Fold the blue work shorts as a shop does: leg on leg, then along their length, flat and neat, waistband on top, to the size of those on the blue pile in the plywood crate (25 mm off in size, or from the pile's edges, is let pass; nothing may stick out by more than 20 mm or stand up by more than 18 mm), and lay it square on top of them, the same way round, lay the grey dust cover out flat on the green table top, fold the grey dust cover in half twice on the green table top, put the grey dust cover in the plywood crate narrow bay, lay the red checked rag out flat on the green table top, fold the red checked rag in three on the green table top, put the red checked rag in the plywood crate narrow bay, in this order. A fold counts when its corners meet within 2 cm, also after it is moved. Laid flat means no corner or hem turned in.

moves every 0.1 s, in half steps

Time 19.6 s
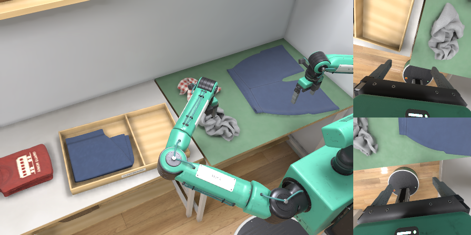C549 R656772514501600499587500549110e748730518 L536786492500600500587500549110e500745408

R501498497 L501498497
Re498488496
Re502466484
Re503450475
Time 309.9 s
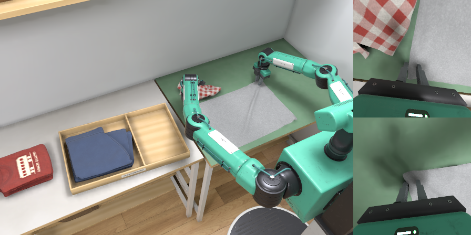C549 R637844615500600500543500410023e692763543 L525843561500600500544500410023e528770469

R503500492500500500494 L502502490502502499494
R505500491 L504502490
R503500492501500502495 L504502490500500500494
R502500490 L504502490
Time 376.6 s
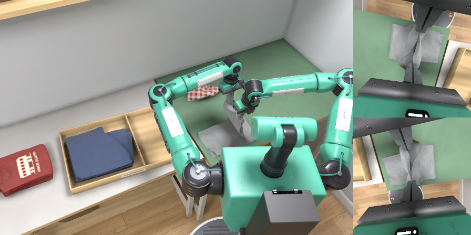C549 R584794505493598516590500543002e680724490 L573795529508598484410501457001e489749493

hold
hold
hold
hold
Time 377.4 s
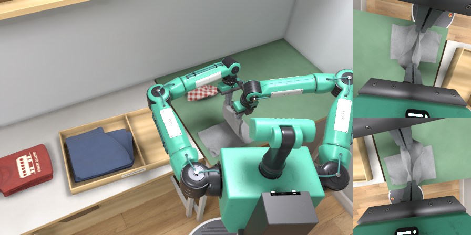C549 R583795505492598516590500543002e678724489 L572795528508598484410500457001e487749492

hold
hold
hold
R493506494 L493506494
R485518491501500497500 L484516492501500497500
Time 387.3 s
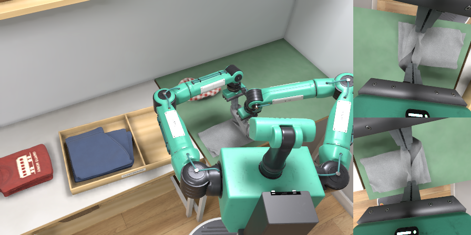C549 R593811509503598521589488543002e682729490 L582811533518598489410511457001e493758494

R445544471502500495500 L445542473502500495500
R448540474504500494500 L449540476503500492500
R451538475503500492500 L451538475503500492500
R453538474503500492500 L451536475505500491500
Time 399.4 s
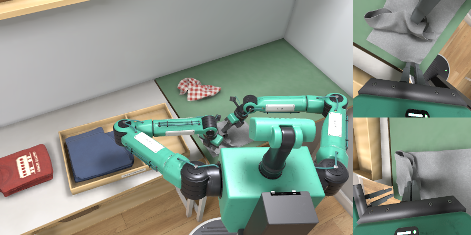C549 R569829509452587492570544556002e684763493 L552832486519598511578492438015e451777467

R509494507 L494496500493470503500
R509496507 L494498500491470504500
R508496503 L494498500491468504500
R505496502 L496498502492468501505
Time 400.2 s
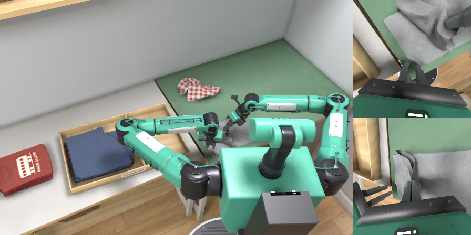C549 R571828511452587492570544556002e686763493 L550832487510599507598491480024e453778469

L497502503495468504500
L497504503495470504500
L497506503495470504500
L500508504495468504504
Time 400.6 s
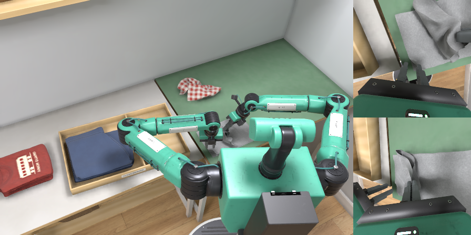C549 R571828511452587492570544556002e686763493 L550833488506600505600493503028e455779470

L500510504495468504500
L500510504495468504500
L500510504495468504500e509506507
L500510504495468504503e512504508
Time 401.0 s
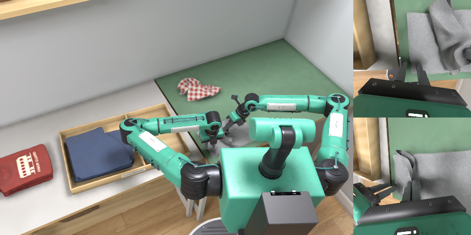C549 R571828511452587492570544556002e686763493 L549836490503600502596497526031e457781472

L502510504495472504500e512504508
L502510504497476503500
L502508504499482503500
L501504502499488503500
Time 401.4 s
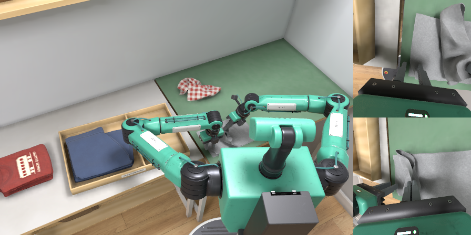C549 R571828511452587492570544556002e686763493 L549838491500600500591500541031e459782473

L502502499498492501500
L501500497
hold
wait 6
L497506497
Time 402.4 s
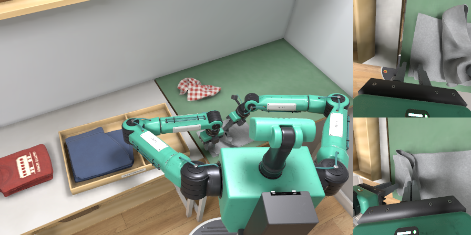C549 R571828511452587492570544556002e686763493 L550838491500600500590500544031e459783473

L494512496
L494514496
L497512497
hold
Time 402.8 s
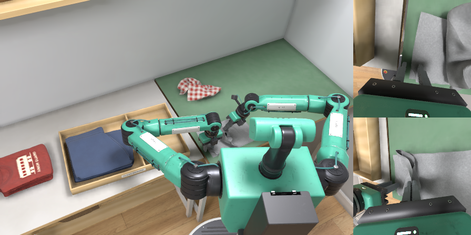C549 R571828511452587492570544556002e686763493 L548841490500600500590500544031e458784472

hold
hold
L500506500
L500512500500500500495
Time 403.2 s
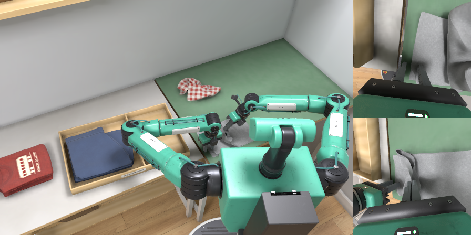C549 R571828511452587492570544556002e686763493 L548842491500600500590500544031e458784472

L502508499
L506502500500500500495
L506502500
L506500500500500500495
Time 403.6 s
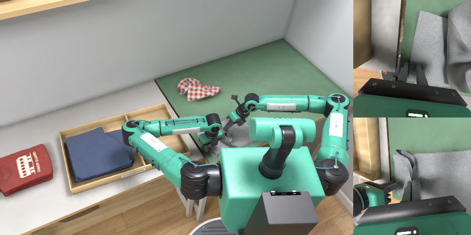C549 R571828511452587492570544556002e686763493 L549843491500600500590500544016e459785472

L507500501
L507502501500500500494
L507502501
L506502500500500500496
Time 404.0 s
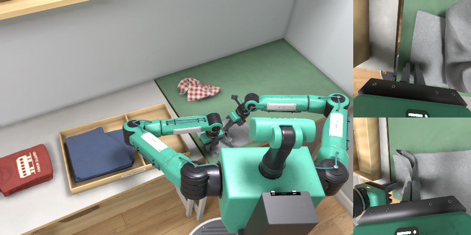C549 R571828511452587492570544556002e686763493 L550843492500600500590500544009e460785473

L507502501
L507504501
L509504501
L507504501
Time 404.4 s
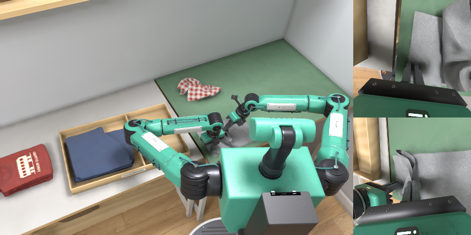C549 R571828511452587492570544556002e686763493 L551842492500600500590500544008e461785473

L506504500
hold
hold
hold
L498502496500500500505
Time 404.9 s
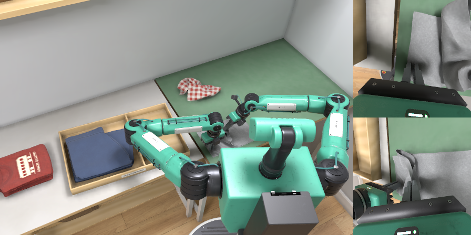C549 R571828511452587492570544556002e686763493 L552842492500600500590500544008e461785474

L496502495
hold
hold
L502498499
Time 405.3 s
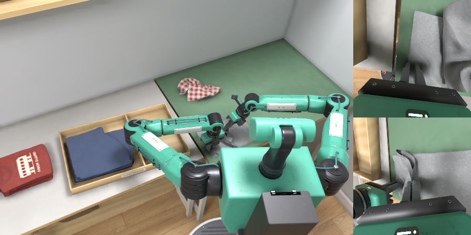C549 R571828511452587492570544556002e686763493 L551843492500600500590500544013e461785473

L504498500
L505498502
L507498501
hold
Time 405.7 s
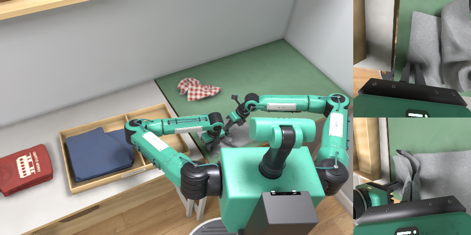C549 R571828511452587492570544556002e686763493 L552843492500600500590500544013e462786474

L504498500
L502494499
L503488497
L505480491
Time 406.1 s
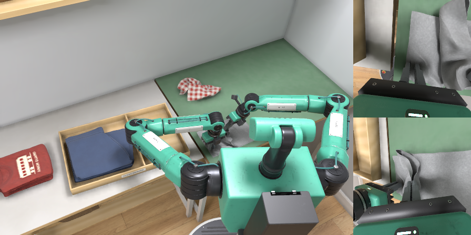C549 R571828511452587492570544556002e686763493 L552842492500600500590500544013e462785474

L509476485500500500487
L513480479
L517488478
hold
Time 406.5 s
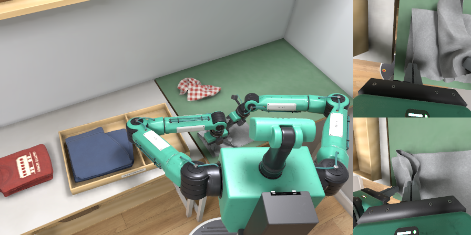C549 R571828511452587492570544556002e686763493 L555838489500600500590500544001e464785476

L504498494
hold
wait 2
L497494499
L491490499
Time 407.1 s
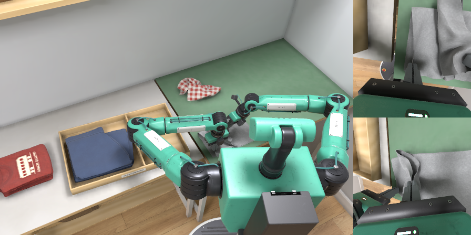C549 R571828511452587492570544556002e686763493 L555838489500600499590500544001e464785476

L483488501
L478490500
L475494497e477490486
L475500497e477490486
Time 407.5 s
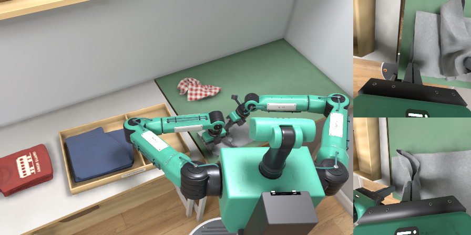C549 R571828511452587492570544556002e686763493 L551836489500600500590500544001e460783474

L480508498
L488512496
L496516500
L503518501
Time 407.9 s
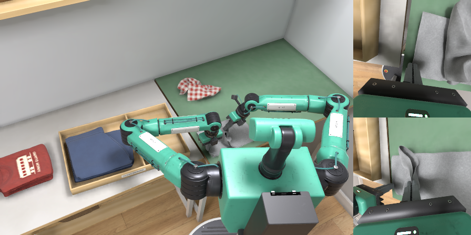C549 R571828511452587492570544556002e686763493 L548839489500600500590500544001e457783472

L507516501
L510510502
hold
L502506499
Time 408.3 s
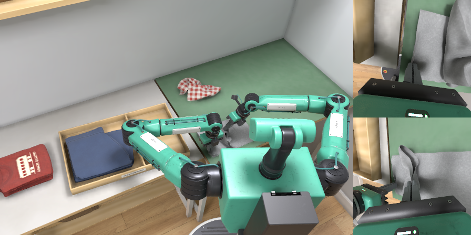C549 R571828511452587492570544556002e686763493 L549840489500600500590500544001e459784472

hold
hold
hold
L497500499501500502514
L497498499
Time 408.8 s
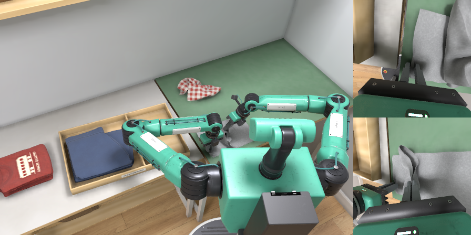C549 R571828511452587492570544556002e686763493 L549841489500600500590500544014e459784472

L499496498
hold
hold
L502496499
L501490497
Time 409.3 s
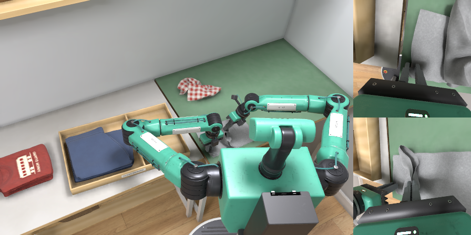C549 R571828511452587492570544556002e686763493 L549840489500600500590500544015e459784473

L502482495
L508476488
L514474481
L517480478
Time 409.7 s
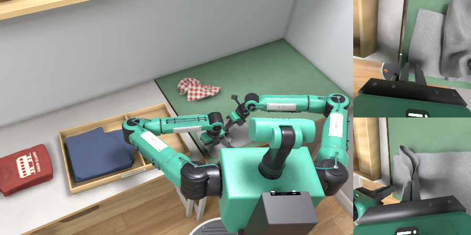C549 R571828511452587492570544556002e686763493 L551836487500600500590500544015e460783474

L516488480
L510496487
hold
hold
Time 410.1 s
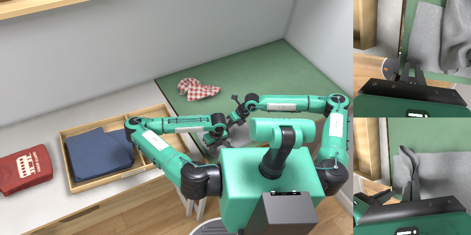C549 R571828511452587492570544556002e686763493 L553835485500600500590500544015e461783475

L499498498
L499500498500500500484
L501506491
L502514484
L502520484
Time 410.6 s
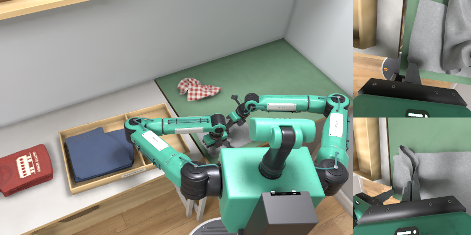C549 R571828511452587492570544556002e686763493 L553836484500600500590500544000e461784475

L504522488
L505520496
L504518500
L504516500
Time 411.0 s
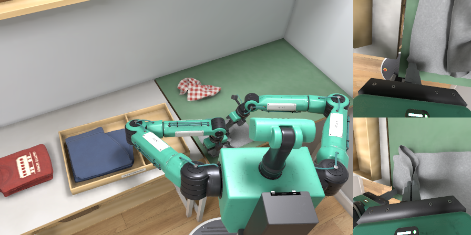C549 R571828511452587492570544556002e686763493 L553841483500600500590500544000e462786474

L504514498
L504510498
L502506499
L502506499
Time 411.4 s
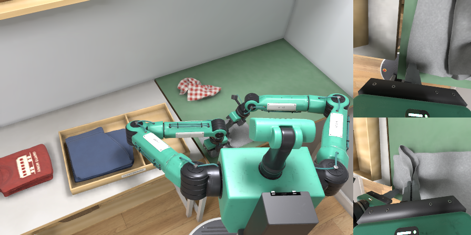C549 R571828511452587492570544556002e686763493 L554843483500600500590500544000e462788474

hold
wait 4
L501498497
L500490500
L498478501e494482502
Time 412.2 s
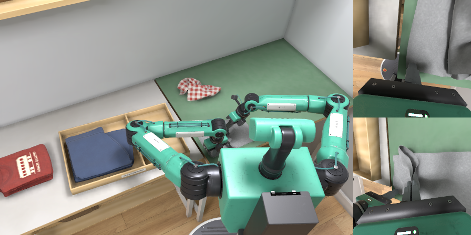C549 R571828511452587492570544556002e686763493 L554842483500600500590500544000e462787474

L495466504
L490462508
L488466512
L490476508
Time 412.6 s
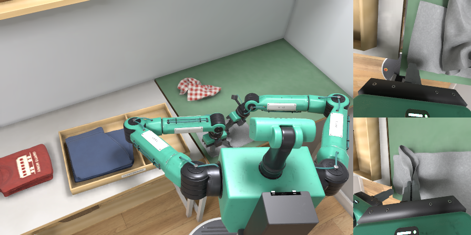C549 R571828511452587492570544556002e686763493 L552835485500600500590500544000e461783474

hold
hold
hold
L497496499502508499500
L494494500502516499500
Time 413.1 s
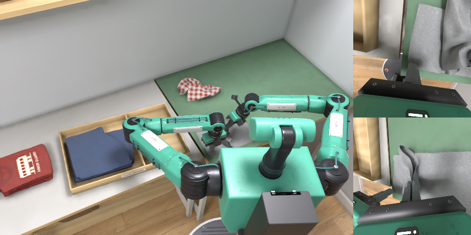C549 R571828511452587492570544556002e686763493 L551834485500600501592500540000e460782474

L487488501502524499500
L484486502503532497500
L482484503503536497500
L482486503503536497500
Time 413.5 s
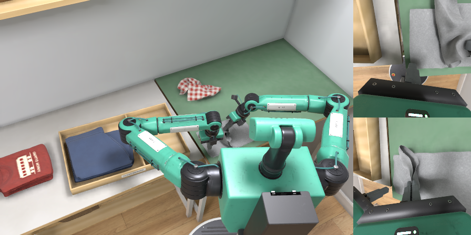C549 R571828511452587492570544556002e686763493 L548831486502600502598498518000e456779471

L483486505504536498500
L483486505504536498500
L485486506504538498500
L485488506504538498500
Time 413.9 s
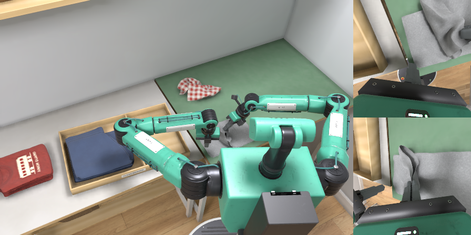C549 R571828511452587492570544556002e686763493 L544829487504600504600496491000e452777468

L486488508504536498500e479482487
L486488508503536497500
L489488509503536497500
L489490511504536498500
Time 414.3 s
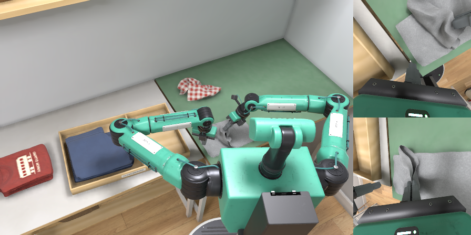C549 R571828511452587492570544556002e686763493 L541827490507600504594494466000e448774465

L491490510504536498500
R501498497500502500500 L492490512504536498500
R501500497501504497500 L493492514503536497500
R501500497503506492500 L493492514504538498500
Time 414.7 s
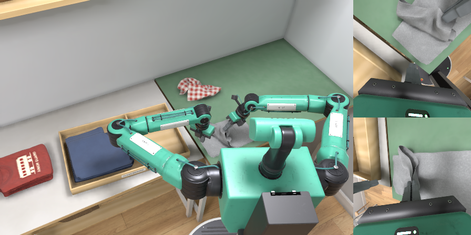C549 R571828511453588493572543555002e686762493 L539825493510599504581494442000e446772463

R500500496504506490500 L493492514502538499500
R500498494504506490500 L492492516502536499500
R501498493504508490500e483474507 L492492518502536499500
R500498489504508490500 L491492519502536499500
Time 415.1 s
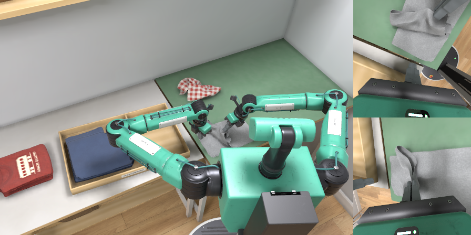C549 R571829510459591497577536552002e683758494 L538824496511599503565494424000e445771462

R497498488504508490500 L492492518502536499500
R496500486504506490500 L491494519502536499500
R495498487504506490500 L492492518502538499500
R496500484504508490500 L492494518502536499500
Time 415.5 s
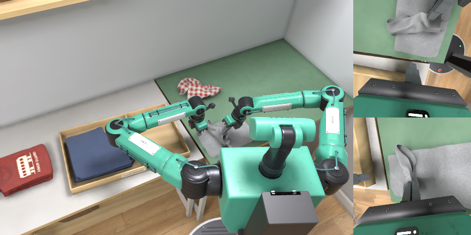C549 R570829508467594503583527549002e678753496 L535823501513599500540495408000e445770462

R496500484504508488500 L492494518504536498500
R494498485504506490500 L492494516502536499500
R494498485504506490500 L493494514502538499500e505492507
R493498483504508490500 L495496515502538499500
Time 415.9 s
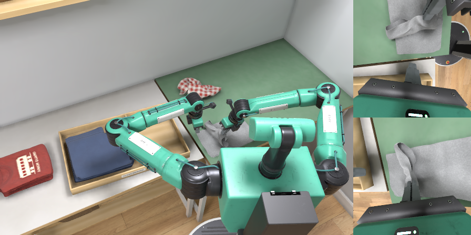C549 R569829505475597507587519546002e672750497 L533822504513599498514496401000e445769462

R493500483505508487500 L497498514503536497500
R491498484505506487500 L496498512503536497510
R492500486507502486500 L496498510505536496508
R489502485507500486500 L500496511505536496505
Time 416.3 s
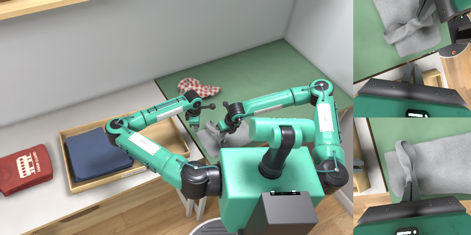C549 R567829502485598512590509543002e664747498 L532822507515599496487498401006e445769462

R489504483508500484500 L502498510505536496500
R487506484508500484500 L502500510506536493508
R484510483508500484500 L503500512506536493500
R482512482506500484500e436490503 L503500512506534493505
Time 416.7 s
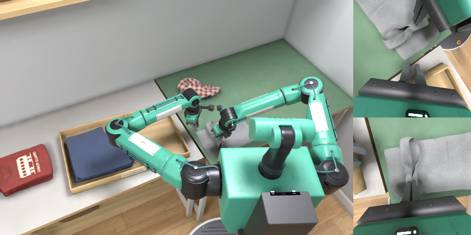C549 R563831499496598518590495544002e653744500 L533822510518598495462503408020e445770462

R481512480508500484500 L506500510504536494500
R481512480508500484500 L506500508504536494505
R478512479508500484500 L506500508507536495500
R478514479506500484500 L508500510507536495503e506496508
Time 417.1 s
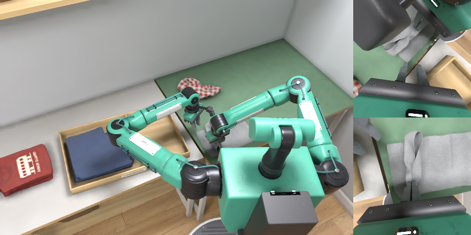C549 R559834495508597523589482543002e639742499 L533823512521598494439508421028e446771463

R478514479507500486500 L508500508504532494500e508498510
R482512482506500489500 L508500508504528494500
R488508486505500491500 L505500502503520497500
R491504489503500492500 L504500500504514498500
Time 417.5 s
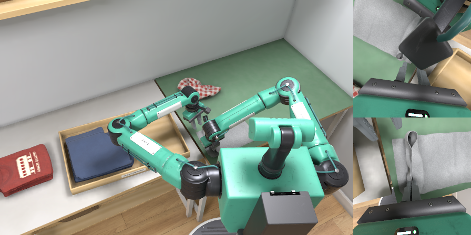C549 R555837492516595527587474542002e628743498 L534823514523597492426512433028e447771464

L504498500502508499500
L502498499500502500503
R502500499 L502498499
hold
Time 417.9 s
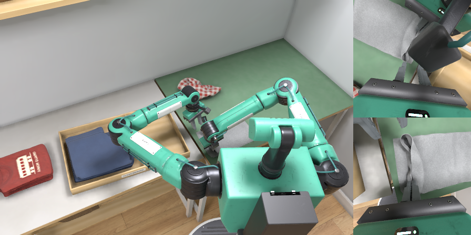C549 R554837492517595527586472542002e625743497 L535823514523597491425512435031e447772464

hold
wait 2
R500500496501500497500
R499504492504500494500
R495508489506500489500
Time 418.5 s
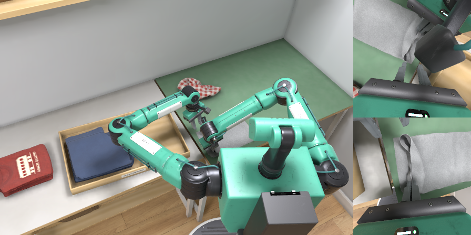C549 R554837491519594528586471542002e624743497 L535823514523597492425512435031e447772464

R492510486507500486500
R492510486507500486500
R494510485506500489500
R496508491505500491500
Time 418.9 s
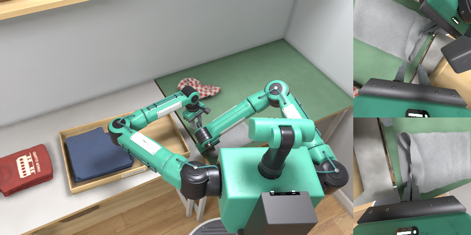C549 R552840488527591533583461540002e615744495 L534823514523597492425512435031e447772464

R499504492504500494500e488518498
R500500496e499522503
R501500497e501512502
hold
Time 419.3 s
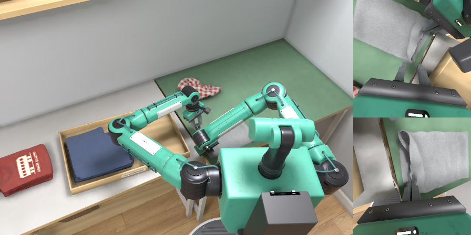C549 R552841488530589534582458539002e613747494 L535823514523597492425512435031e447772465

hold
R501498497500500500512
hold
hold
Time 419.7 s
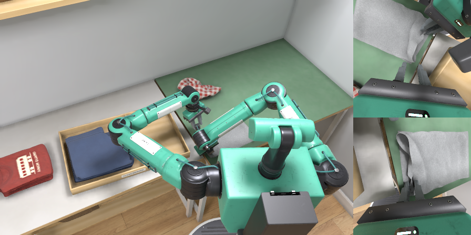C549 R552841488530589534582458539014e613747494 L534823514523597492425512435031e447772465

hold
hold
hold
R501496497
R499496498
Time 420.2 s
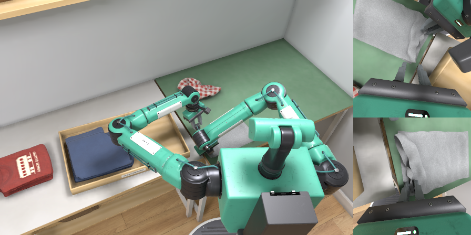C549 R552841488530589534582458539014e613747494 L534823514523597492425512435031e447772465

R497496497
R491496493
R484492487
R477486486e488520498
